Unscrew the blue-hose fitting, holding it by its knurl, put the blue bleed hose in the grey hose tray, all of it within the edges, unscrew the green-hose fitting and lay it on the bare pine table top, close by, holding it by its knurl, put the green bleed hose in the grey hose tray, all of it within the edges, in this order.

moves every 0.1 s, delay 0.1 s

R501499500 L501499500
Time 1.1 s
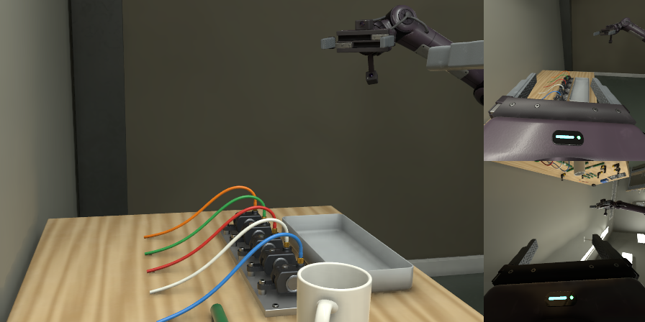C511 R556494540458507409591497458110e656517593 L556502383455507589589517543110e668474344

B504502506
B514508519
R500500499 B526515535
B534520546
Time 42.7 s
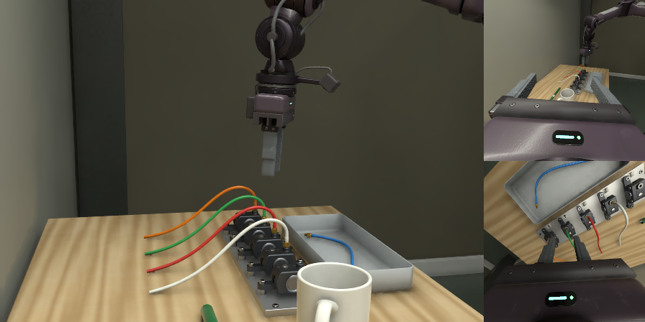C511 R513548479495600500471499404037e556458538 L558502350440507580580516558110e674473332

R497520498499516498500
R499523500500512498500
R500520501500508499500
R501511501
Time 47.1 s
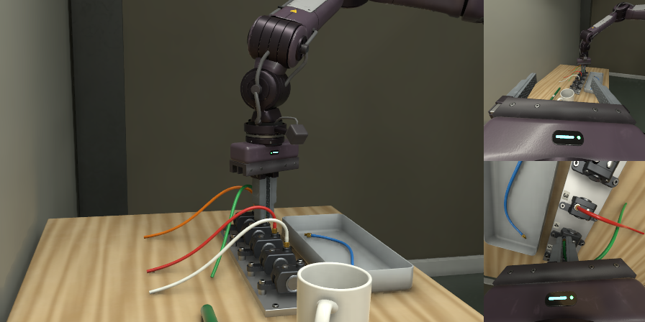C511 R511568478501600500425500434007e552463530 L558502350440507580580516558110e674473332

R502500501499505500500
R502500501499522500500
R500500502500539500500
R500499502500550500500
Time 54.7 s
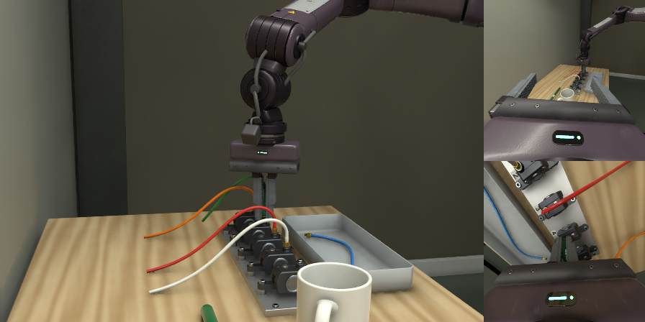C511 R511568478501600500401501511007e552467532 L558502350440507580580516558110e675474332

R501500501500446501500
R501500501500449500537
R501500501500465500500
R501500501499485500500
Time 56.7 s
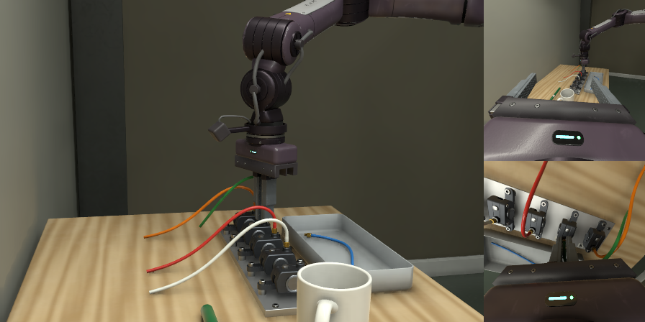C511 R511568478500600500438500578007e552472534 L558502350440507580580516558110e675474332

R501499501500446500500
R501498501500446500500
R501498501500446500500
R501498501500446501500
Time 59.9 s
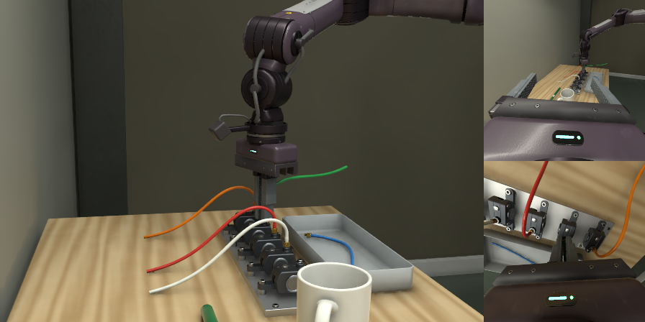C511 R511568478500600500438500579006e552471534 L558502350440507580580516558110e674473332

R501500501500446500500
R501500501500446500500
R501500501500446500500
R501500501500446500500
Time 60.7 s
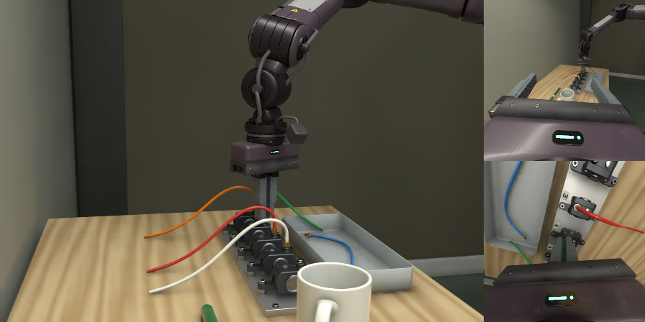C511 R511568478500600500425500433006e552463530 L558502350440507580580516558110e674474332

R501500501500465500500e499501497
R501500501500485500500
R501500501500505500500
R501500501500522500500
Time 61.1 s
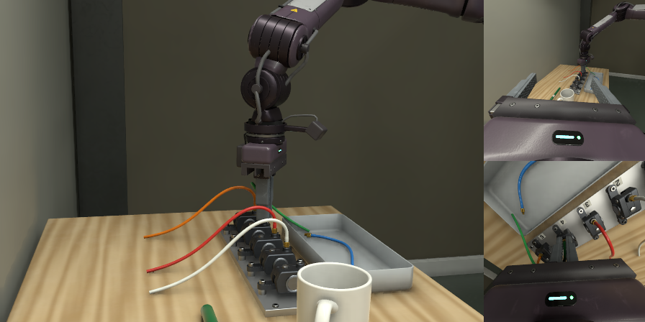C511 R511568478500600500470500405007e552463530 L558502350440507580580516558110e674473332

R501499502500538500500
R501499502500550500500
R501500502500554500500e499512501
R500500501500554500500
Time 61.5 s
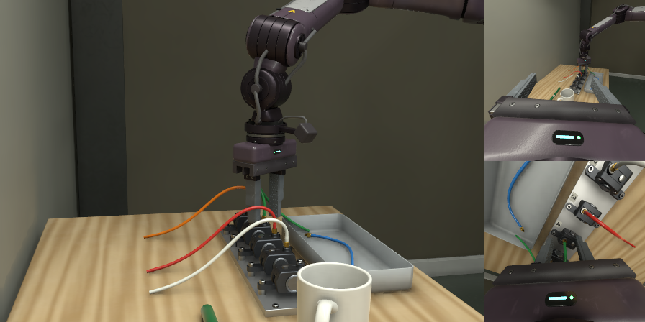C511 R511568478500600500425500434044e552467532 L558502350440507580580516558110e674473332

R500499501500554500500
R501500501500554500500e499510502
R501500501500554500500
R501499501500554500460e500502498
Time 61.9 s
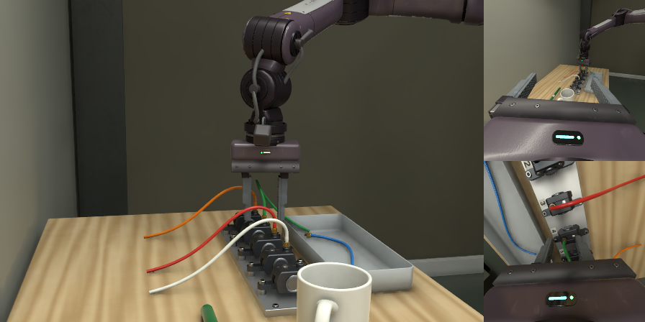C511 R511568478500600500401500511044e552472534 L558502350440507580580516558110e674473332

R501500501500554500460e499499497
R501498501500551500460e499497497
R501499501500535500500
R501501501500515500463
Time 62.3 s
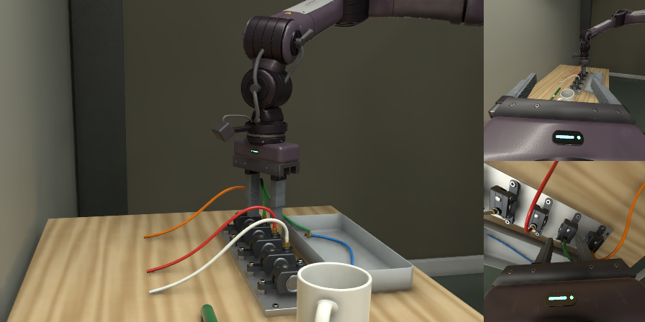C511 R511567478500600500440500580037e552472534 L558502350440507580580517558110e674473332

R501500501500495500500
R501499501499478500500
R501499501499462500500e499490494
R501499501500451500500
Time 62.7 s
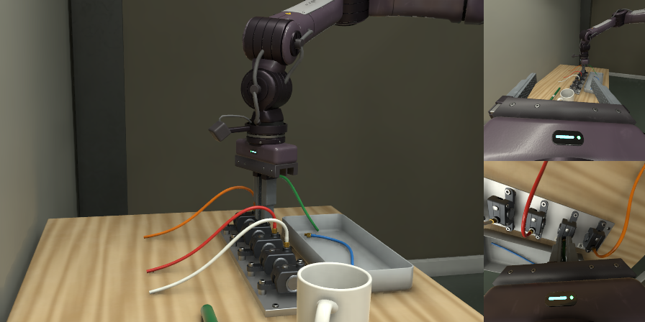C511 R511568478500600500438500578007e552472534 L558502350440507580580516558110e674473332

R501498501500446500500
R501498501500446500500
R501499501500446501500
R501499501499446501500
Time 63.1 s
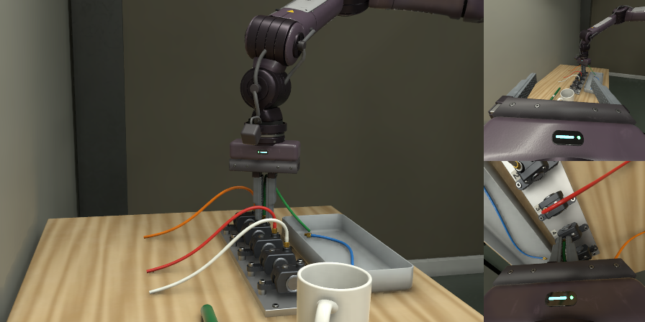C511 R511568478501600500401501511007e552467532 L558502350440507580580516558110e674473332

R501499501499446500500
R501499501500446500500
R501499501500446501500e500499497
R501498501500445501500e500503499
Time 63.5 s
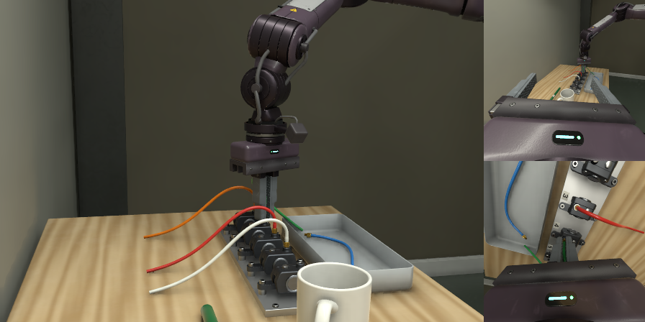C511 R511567478500600500425500433007e552463530 L558502350440507580580516558110e674473332

R501498502500445500500e499503497
R501498501500450500500
R501498501499470500500
R501496501499489500500
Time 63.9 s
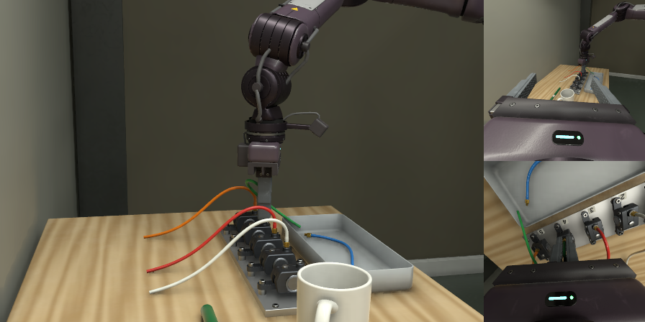C511 R511567478500600500497500400007e552463530 L558502350440507580580516558110e675473332

R501497502500498500500
hold
hold
R501489501
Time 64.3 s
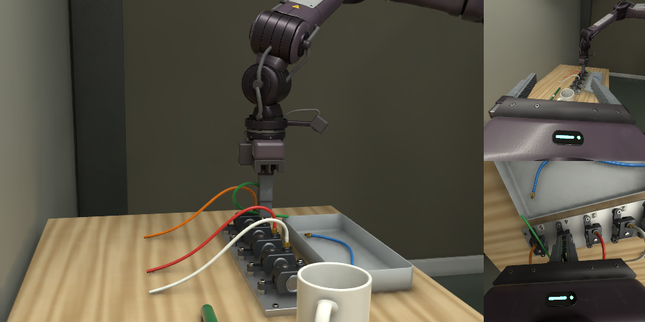C511 R511566478500600500507500400007e552462530 L558502350440507580580516558110e675473332

R501478502500502500500
R500472503500508501500
R500472504500514502500
R500476505500517503500
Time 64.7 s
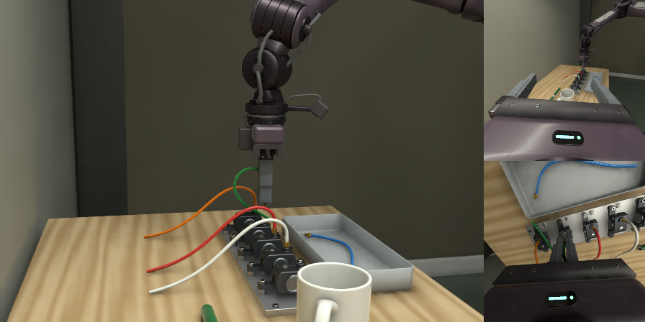C511 R511558478499600500501500400007e554458533 L558502350440507580580516558110e674473332

R500482506500518503500
R500484505499518503500
R501484505499518502500
R500484505499518502500
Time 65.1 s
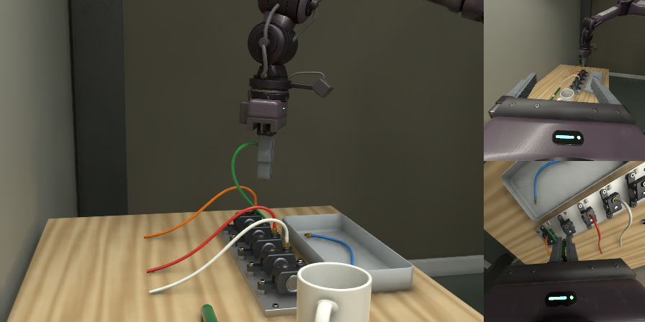C511 R511549480495600500474499403007e556456537 L558502350440507580580516558110e674473332

R500484505499518503500e503494503
R501485505499518503500e504494505
R501486506499518503500e503496504
R500487507498518503500e504495505
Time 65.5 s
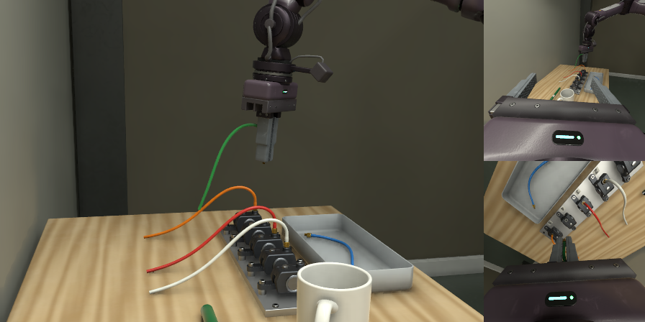C511 R511542481491600500449495414007e558453540 L558502350440507580580516558110e674473332

R499489508498518503500e505491504
R499492509498518503500e504493504
R499495510498518503500e504499508
R500498512497517503500e503503508
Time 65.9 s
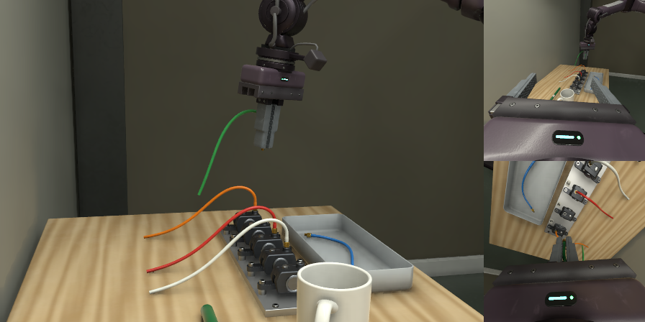C511 R510538484486599501427490432007e560450543 L558502350440507580580516558110e674473332

R499500513497517503500
R498500514497518503500
R499501514497518503500
R499501513497517503500
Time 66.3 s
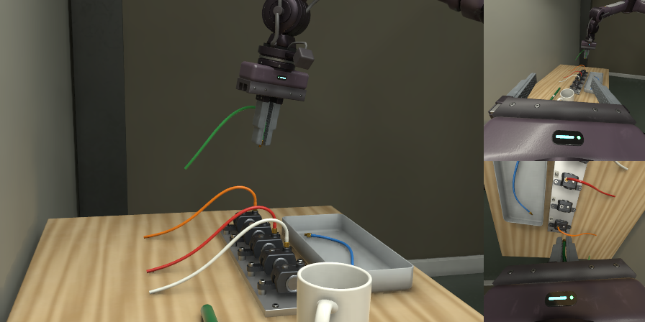C511 R509537490482598501412484456007e562452549 L558502350440507580580516558110e674473332

R499501513496517503500
R500502514496518503500
R499502514496518503500
R499501514496517503500
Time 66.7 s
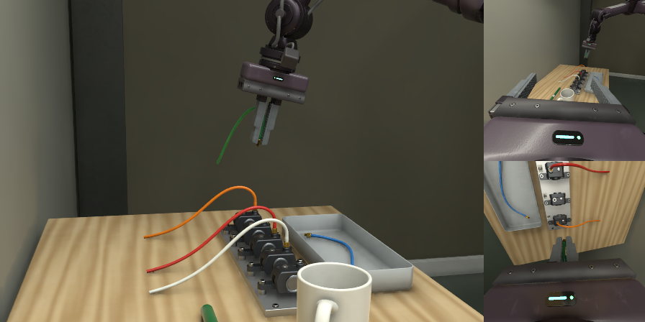C511 R508538495477597501404478482007e565455554 L558502350440507580580516558110e674473332

R499501514496517503500
R499501514495518503500e506502508
R499501513495518503500
R499500513495517503500
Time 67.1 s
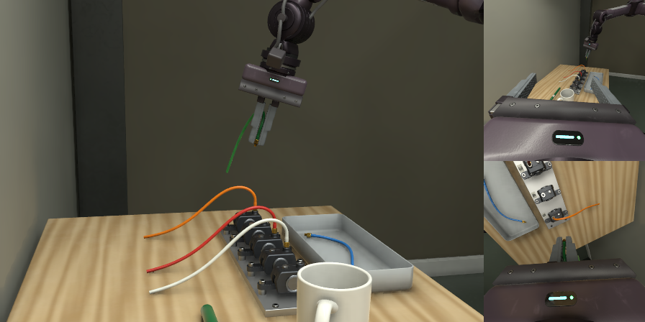C511 R508539501473596501404473511007e568457559 L558502350440507580580516558110e674474332

R499501514495517503500
R499502514495517503500
R499502513495517503500
R499501513494517504500
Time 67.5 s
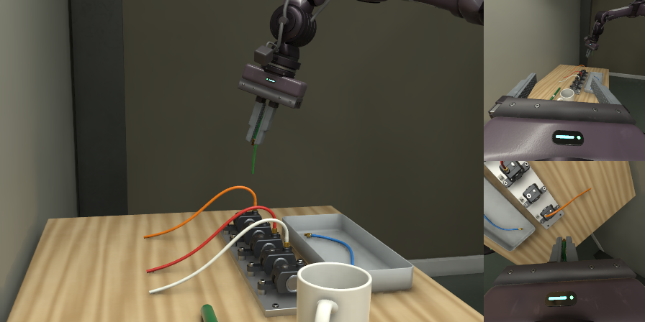C511 R507540506469595502412471538007e571459564 L558502350440507580580516558110e674474332

R499501513494517504500
R499501514494517503500
R499501513494517503500
R499501513493516503500
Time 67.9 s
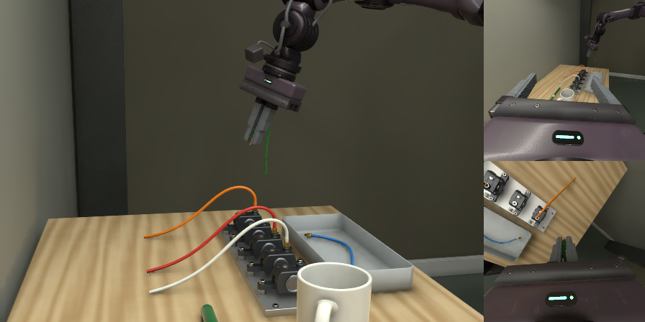C511 R506540512465593502427471562007e575463568 L558502350440507580580516558110e674474332

R499501513493516503500
R499501513493517503500
R499501514493517504500
R499501514493516504500
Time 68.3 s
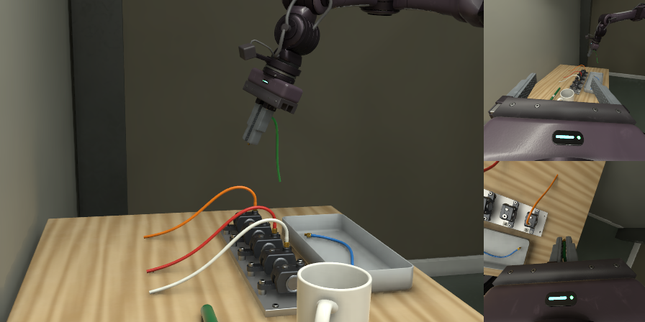C511 R505541517461592502447476581007e579466572 L558502350440507580580516558110e674474332

R499501512493515503500
R500500507496509502500
R500500503499503501500
hold
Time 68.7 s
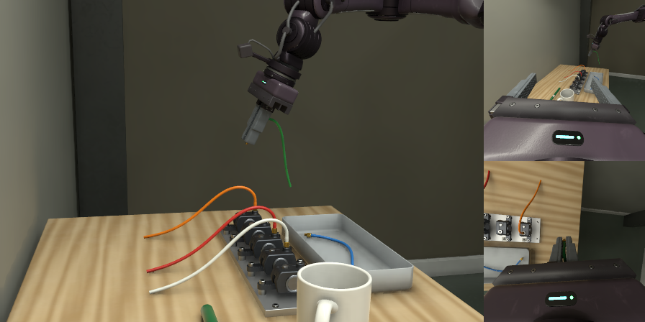C511 R504542522457590502466482592007e583468575 L558502350440507580580516558110e674474332

hold
hold
hold
R502499500
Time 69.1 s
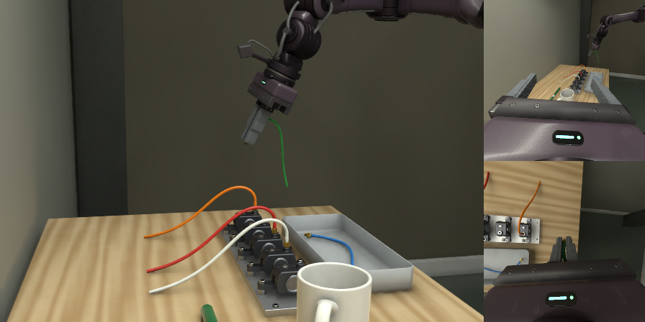C511 R504542522457590502467482593007e583468575 L558502350440507580580516558110e674474332

hold
hold
hold
R501505501496507500500
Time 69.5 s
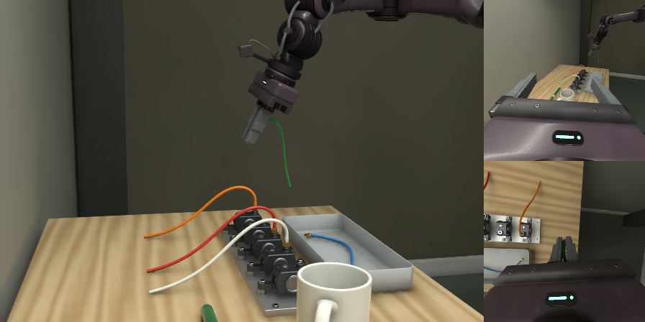C511 R504542522457590502467482592007e583468575 L558502350440507580580516558110e674474332

R501510501493515500500
R501512501492517500500
R500512500492517501500
R498515500492517501500
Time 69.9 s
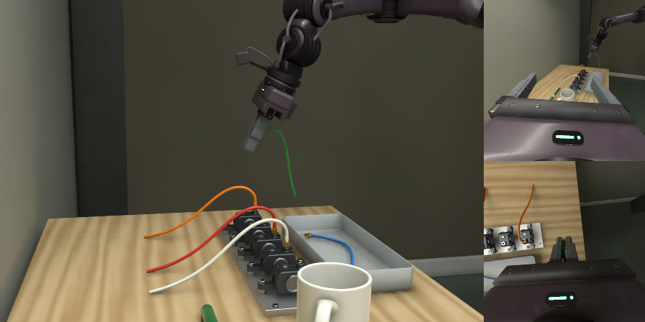C511 R504546522457590502487491599007e583469575 L558502350440507580580516558110e674474332

R495519499492516501500
R487527498492516500500e483501488
R478535496493514500500e477502482
R472539494495510501500e473505477
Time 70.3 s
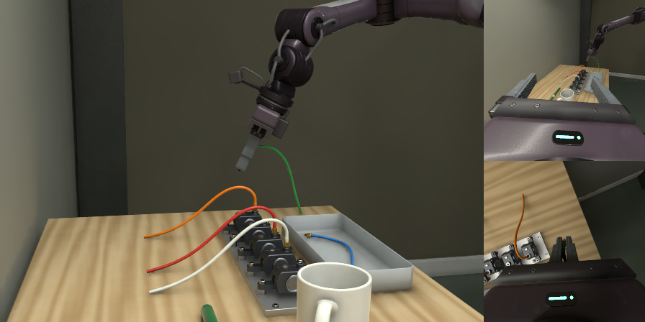C511 R499557521457590503513503599007e579470572 L558502350440507580580517558110e674474332

R472540494496507501500
R478535495497505501500
R486529497498503501500
R494522499
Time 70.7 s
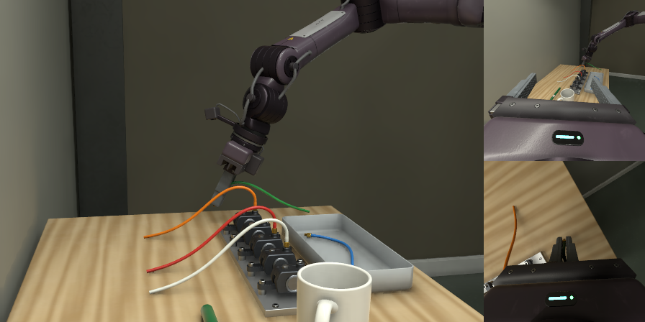C511 R488574518457590503523508597007e568474563 L558502350440507580580516558110e674473332

R500516501500500500514
R502508501
R501502501
hold
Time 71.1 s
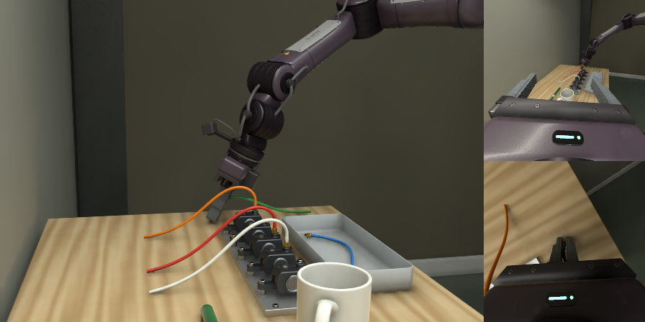C511 R487580518457590503524509597007e566477560 L558502350440507580580516558110e674473332

hold
hold
hold
hold
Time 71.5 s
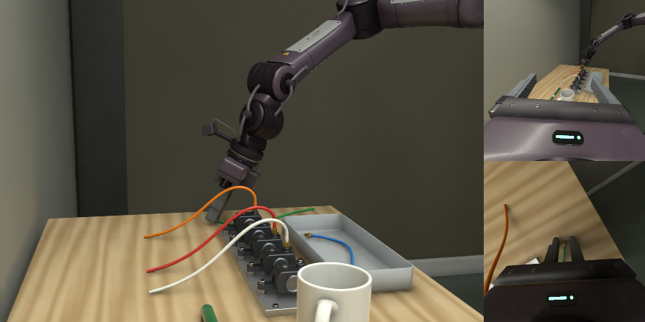C511 R487580518457590502523508597021e566478560 L558502350440507580580516558110e674473332

hold
hold
hold
hold
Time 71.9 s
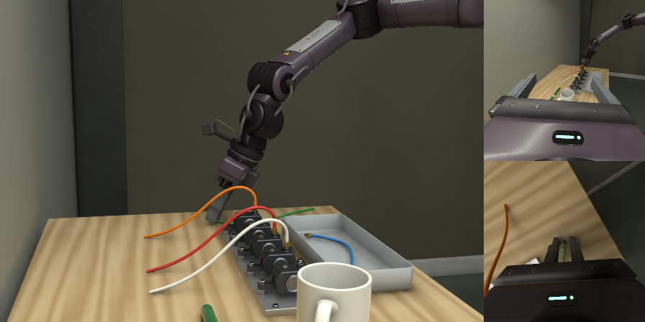C511 R487580518457590502523508597021e566478560 L558502350440507580580516558110e674473332

hold
hold
hold
hold
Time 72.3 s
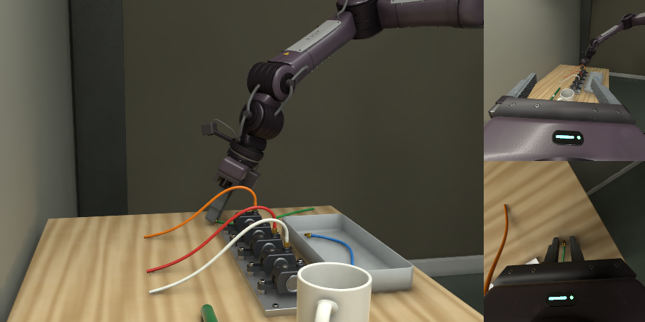C511 R487580518457590502523508597021e566478560 L558502350440507580580516558110e674473332

hold
hold
R502491500
R504481500500500500510e502491503 Le497502499
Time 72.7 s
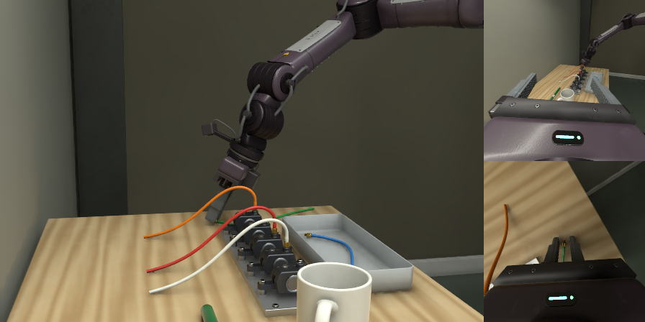C511 R487580518457590503523508597021e566478560 L558502350440507580580516558110e674473332

R506472501e504488506
R506469500e506488506
R505471500
R505476501
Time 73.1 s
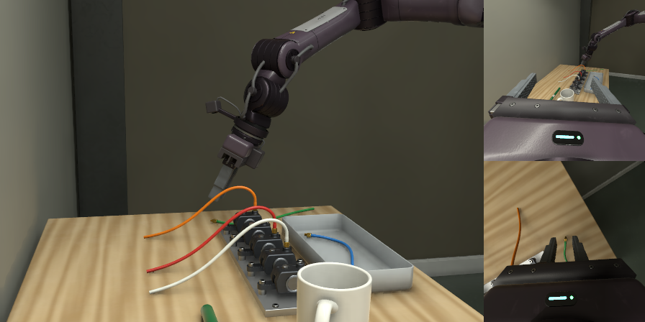C511 R489567518457590502523509597031e568473563 L558502350440507580580516558110e674473332

R503487501
hold
hold
hold
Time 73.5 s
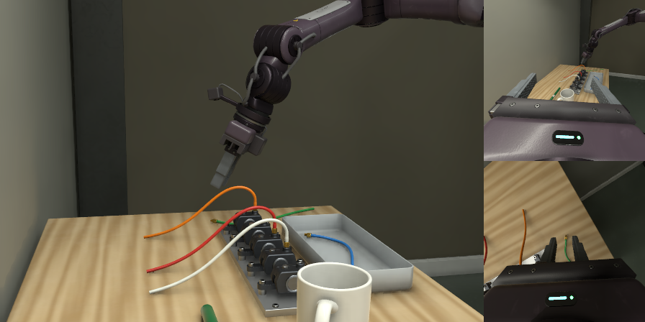C511 R490563518457590503523508597031e570471565 L558502350440507580580516558110e674473332

hold
hold
R500511500503503500494
R498524499505505499500
R497528499505505499500
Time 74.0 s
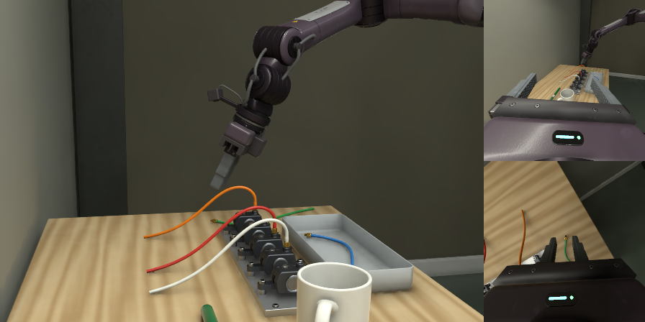C511 R490565518457590505525507597031e568472563 L558502350440507580580516558110e674473332

R497525500504504500500
R498521501502502500500e492514489
R499516502
R500512502500500500500
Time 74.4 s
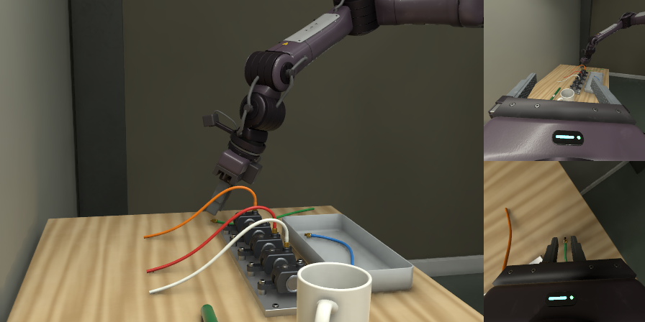C511 R488576517459590513531501595025e563477556 L558502350440507580580516558110e674473332

R500508502
R500504501
hold
hold
